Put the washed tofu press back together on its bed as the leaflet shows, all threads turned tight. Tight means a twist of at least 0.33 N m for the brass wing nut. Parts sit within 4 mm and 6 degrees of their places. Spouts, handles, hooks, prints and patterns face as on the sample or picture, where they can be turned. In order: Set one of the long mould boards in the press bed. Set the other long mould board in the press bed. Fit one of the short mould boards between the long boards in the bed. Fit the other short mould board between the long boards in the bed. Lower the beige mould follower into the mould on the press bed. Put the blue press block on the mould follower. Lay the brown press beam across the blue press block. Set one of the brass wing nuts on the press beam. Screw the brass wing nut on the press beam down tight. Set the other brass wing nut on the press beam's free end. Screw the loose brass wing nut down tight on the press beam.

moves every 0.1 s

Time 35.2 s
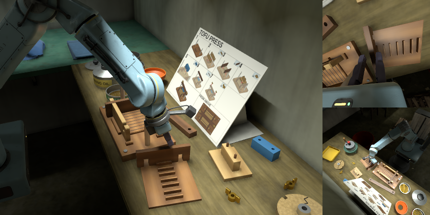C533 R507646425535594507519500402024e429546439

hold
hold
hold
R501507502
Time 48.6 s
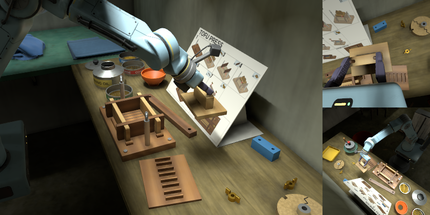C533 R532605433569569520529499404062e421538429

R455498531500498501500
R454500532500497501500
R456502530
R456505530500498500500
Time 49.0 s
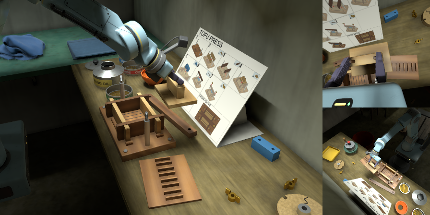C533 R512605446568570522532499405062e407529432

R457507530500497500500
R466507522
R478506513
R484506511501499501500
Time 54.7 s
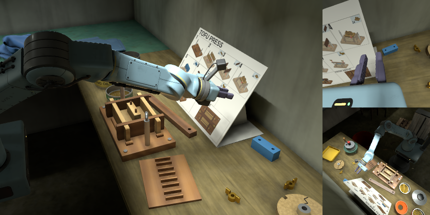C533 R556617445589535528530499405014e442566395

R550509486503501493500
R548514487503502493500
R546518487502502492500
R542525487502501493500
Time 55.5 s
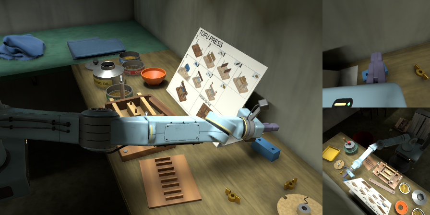C533 R588641435595518526527500404000e461616403

R506544498
R501532499
R500522499
R500512500
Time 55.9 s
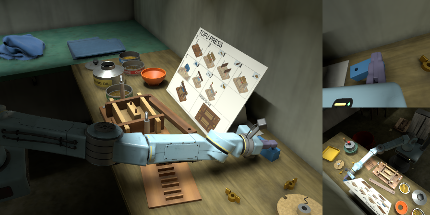C533 R589654434595518526527500404000e461631408

hold
hold
hold
R500500501
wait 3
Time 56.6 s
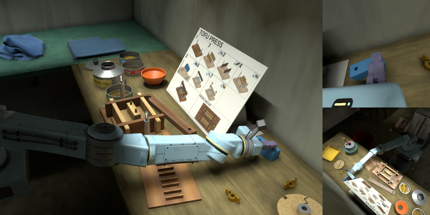C533 R589654435595518526527500404000e461632408

R500505501
R500509501
R500512502
R499510501
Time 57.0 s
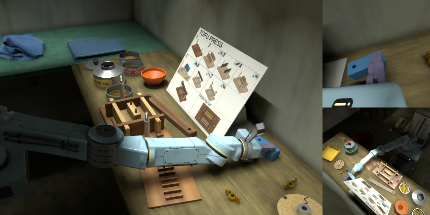C533 R589658435595518526527500404000e461635410

R496505500499497501500
R492503499499494503500
R488503499498491505500
R484503499497488507500
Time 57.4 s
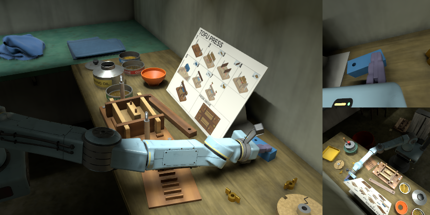C533 R585658435591523536537499407000e460632404

R482503498497487508500
R482503498497487507500
R482503499496487507500
R482504499496487507500
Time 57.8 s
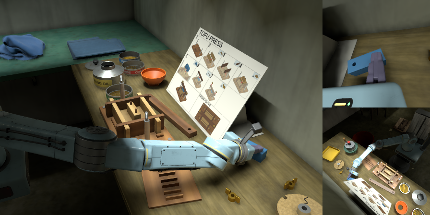C533 R578658435580534550554499416000e459625395

R481504498496487507500
R482504498495488507500
R481504499495487507500
R482504499495487506500
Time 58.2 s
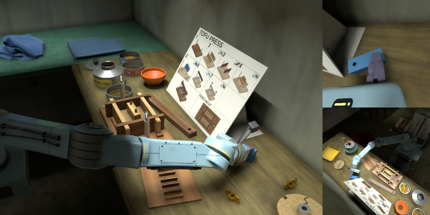C533 R570658434566543562568499427000e458619391

R482504499494487506500e500496497
R481504499493487506500e499495497
R481504499494487506500e499493500
R481504499494487505500
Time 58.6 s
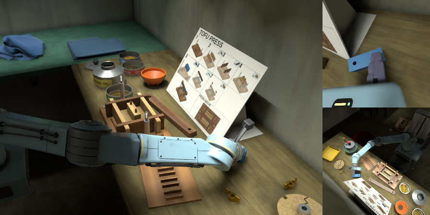C533 R562658434550553568581499442000e457616390

R482504499493487505500
R482504498493487505500
R481504499493487505500
R481504499493487504500
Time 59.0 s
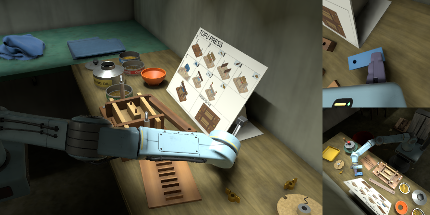C533 R554659433533563571591499458000e457613391

R481504500493487503500
R482504500493488503500
R485504499494490503500
R489504500495492502500
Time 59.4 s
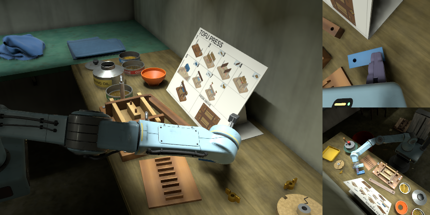C533 R548659433520569569596499473000e457610392

R494504500
R497504500
hold
hold
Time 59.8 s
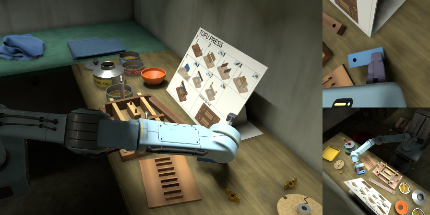C533 R547659433518570569597499475000e457609392

R500498500
R500492500
R500485500500504500500
R499483499500510500500
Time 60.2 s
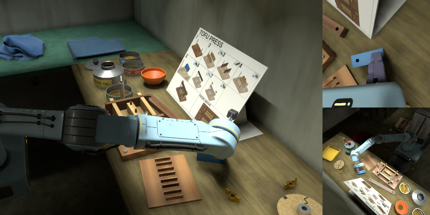C533 R547655433521571568596500471000e457606391

R499486499500514500500
R499491499500517500500
R499495499500519500500e488476484
R498496498500519500500
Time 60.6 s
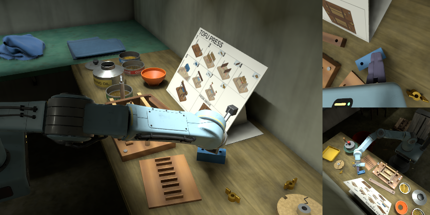C533 R546651432538571560585500447000e451594384

R498497498500518500500
R499498498500518500500
R499499498500519500500
R498499498500519500540
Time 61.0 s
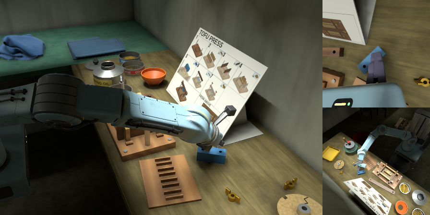C533 R546650431553571546566500425000e448583384

R498499499500518500540
R498500498500518500540
R498501498500518500540
R497500498500519500529
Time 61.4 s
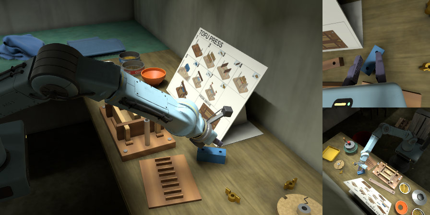C533 R545650430564571530543500410040e446572394

R497501498500519500500
R497501498500518500500
R497502497500518500500
R497502497500519501500
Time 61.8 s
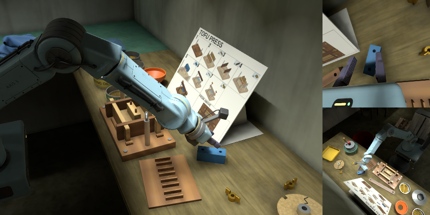C533 R543651429570571512516500401048e445564411

R497501498499519501500
R497503498499518500500
R496504498499518500500e497501547
R496505497499517500500e498505545
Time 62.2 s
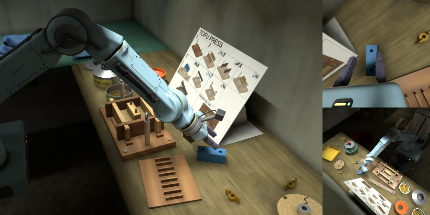C533 R542651427571571494492500400048e445562431

R496506497500515501500e498508544
R497506501500512500500e499509536
hold
hold
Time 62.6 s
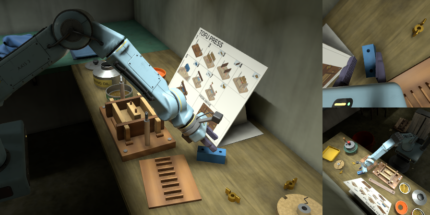C533 R541653427569570485478500402048e444565443

hold
hold
hold
R503507500
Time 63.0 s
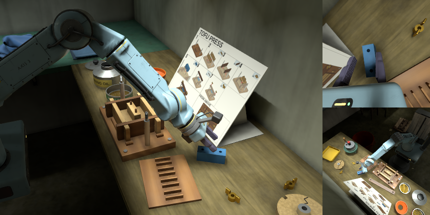C533 R541653427569570485478500402048e444565444

R506515501
R506519501
R503518501500499500500
R501514501
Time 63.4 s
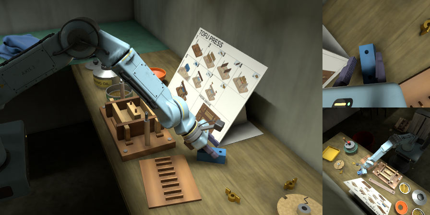C533 R543661427569571485479500402048e448570442

R500512502
R500508504e503504496
R501503502e502502496
hold
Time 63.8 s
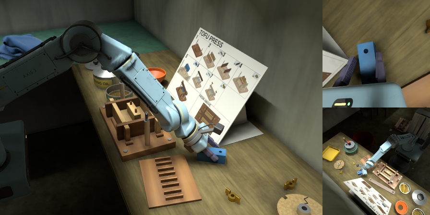C533 R544664428569571485479500402048e449572440

hold
R499501500
R499501500500500500460
R500500500500500500460
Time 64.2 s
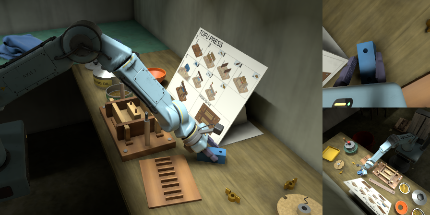C533 R543664428569571485479500402044e449572440

R501500500500500500460
R500500500500500500462
hold
R500500500
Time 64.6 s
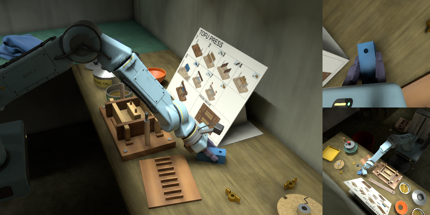C533 R543664428569571485479500402033e449572440

hold
hold
R500490501
R499478502500499500500
R495463505500495500500
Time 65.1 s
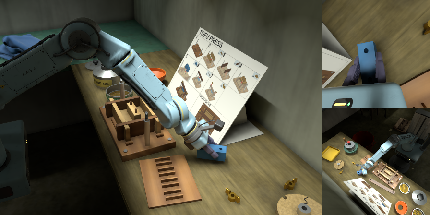C533 R543659429569571486480500402032e448569441

R490456508500490500500
R485460512500486500500
R483468516500482500500
R483477517501481500500
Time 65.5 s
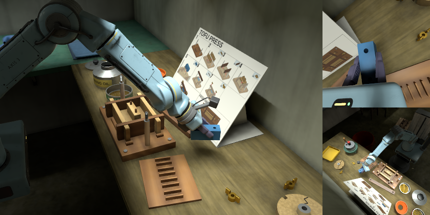C533 R537643434571571500500499400032e439555431

R481481517501480500500
R481485518500480500500
R481488518500480500500
R481492517501481500500
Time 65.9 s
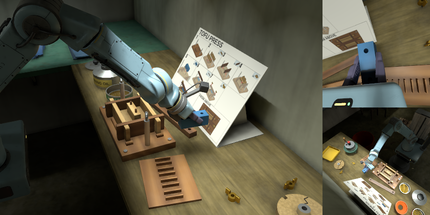C533 R529636442568571520529499404032e434549415

R480493517501481500500
R480495517500480500500
R480496517500480500500
R480498517501481501500
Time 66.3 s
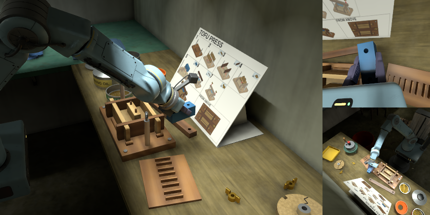C533 R520634449559571539556499417032e431549402

R480498517501481501500
R480499517500480500500
R479500516500480500500
R479500516500481500500
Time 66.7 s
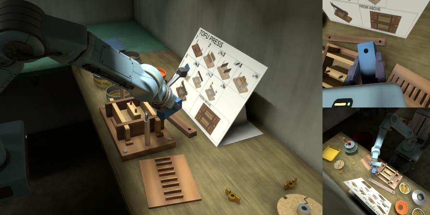C533 R512633457545571555577500437032e430551395

R479500516500481500500
R479500516500481501500
R480500515501481501500
R479500515501481500500
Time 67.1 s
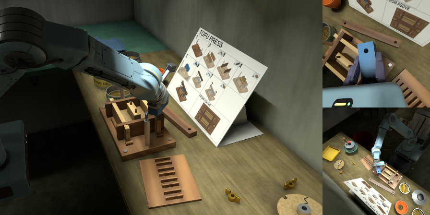C533 R502633464527571565593500462032e432554392

R479501515500481500500e506509495
R479501516500481500500
R479501515500481500500
R479501514500481500500
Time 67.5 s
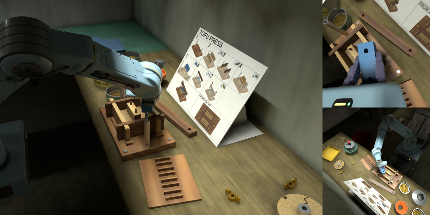C533 R493634471507571571600500490032e434557390

R479500515500481500500
R479501514500481501500
R478502514500481501500
R480503514500481500500
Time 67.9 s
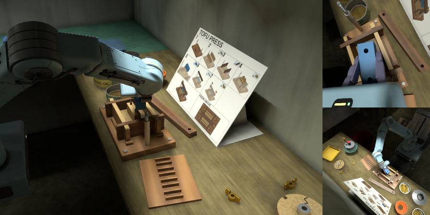C533 R484634477486570570598501519032e438560393

R482504512500483500500e510510507
R487506509500488500500e508509504
R492507505500493500500e506507503
R496505502
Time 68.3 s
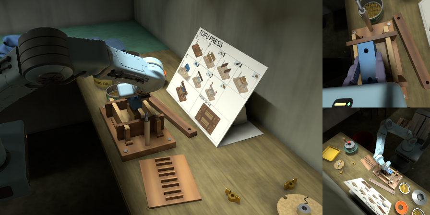C533 R478636481474570566593500537032e441564395

hold
hold
hold
hold
R500502500
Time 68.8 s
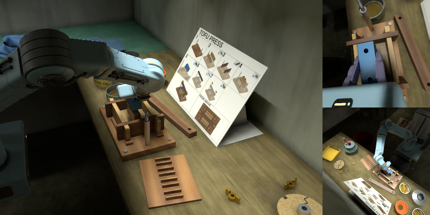C533 R477637481473570565592500538032e441564395

R500505500
R500506500
R500506500
R500506500
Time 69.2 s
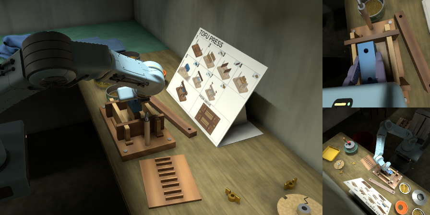C533 R477640481473570566592500538032e442565395

R500506500
R500505500
R500505500
hold
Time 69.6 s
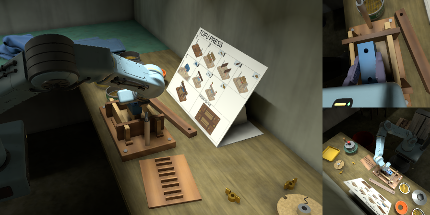C533 R477642481473570565592500538032e443567395

R500501500
hold
hold
R501499500500500500515
R502498500
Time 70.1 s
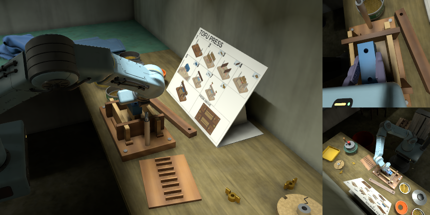C533 R478642481473570565592500538035e443567395

R502493501
R503486502
R511478506500499500500
R522474511500497500500
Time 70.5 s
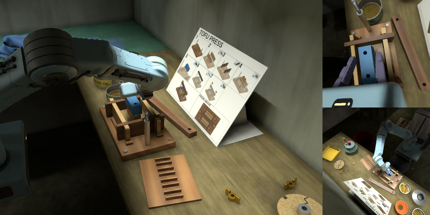C533 R481635483472571565592500539048e442565397

R533480518500495500500e515513525
R540489522499493500500e522525533
R541501522499493500500
R539508521500494499500
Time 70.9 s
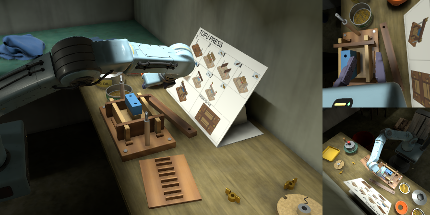C533 R498631492465571561587501548048e451574411

R535517518500495499500
R532531517499496499500
R524543514499497499500
R516549509
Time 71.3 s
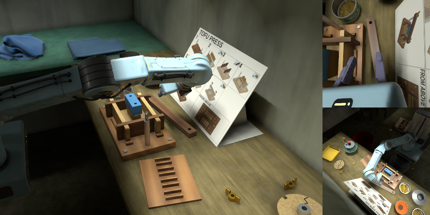C533 R511645498463572558584500554048e459592428

R508544504500499500500
R503532501
R501518501
R501507500
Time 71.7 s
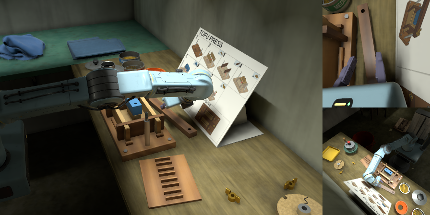C533 R512657499462572558584500554048e461603432

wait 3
R500501500
hold
R500500500
hold
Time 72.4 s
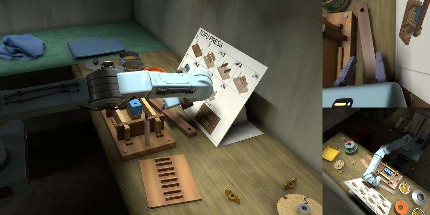C533 R512657499462572558584500554048e461603432

R499502501
R497509503e500505496
R495514504
R496517502
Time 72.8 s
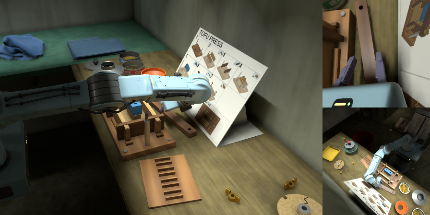C533 R511661500462572558584500554048e462605431

R497515501
R498513500
R498508499
R498505499
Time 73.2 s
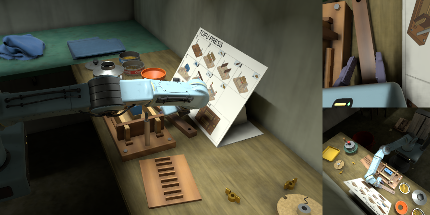C533 R510666500462572558584500554048e462607430

R499502499
hold
hold
R500499500500500500460
R500500500500500500460
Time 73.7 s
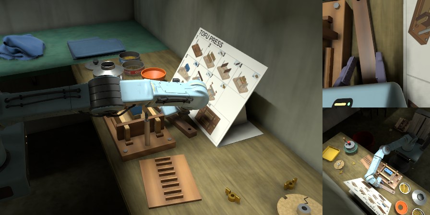C533 R510667500462572558584500554046e462607430

R500500500500500500460
R500500500500500500463
hold
hold
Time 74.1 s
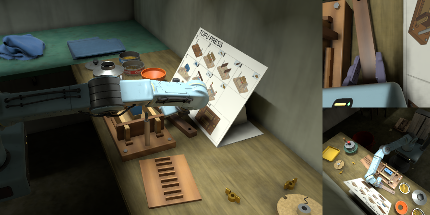C533 R510667500462572558584500554033e462607430

hold
hold
R500491500
R500480500
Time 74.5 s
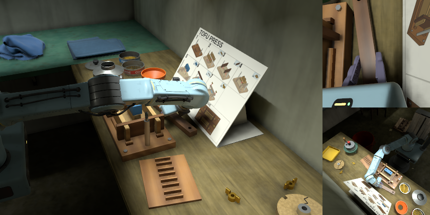C533 R510664500462572558584500554033e462606430

R499466499
R498457498
R496451497
R494450495500501500500e492468488
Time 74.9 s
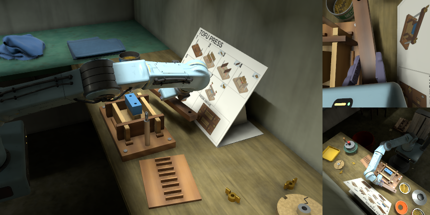C533 R508645499463572558584500554033e460594429

R490450493500502500500
R486451490500502500500
R478457486500503500500
R471467480500505501500
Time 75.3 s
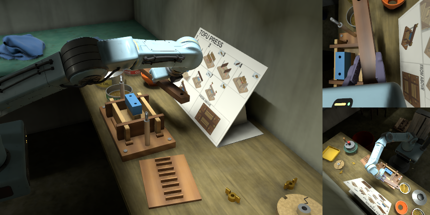C533 R500626494466572560587500550033e453577420

R465480475500506501500
R462492474500506501500e473467458
R462500473500506501500e474473461
R465503475500505500500e475477468
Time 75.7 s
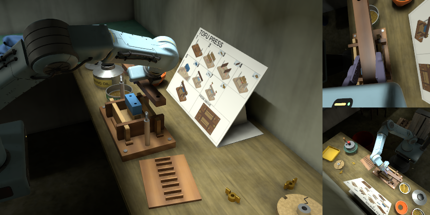C533 R484623483471572563591501541033e442561402

R474507482500503500500
R486509490500502501500
R496508496
R499503499
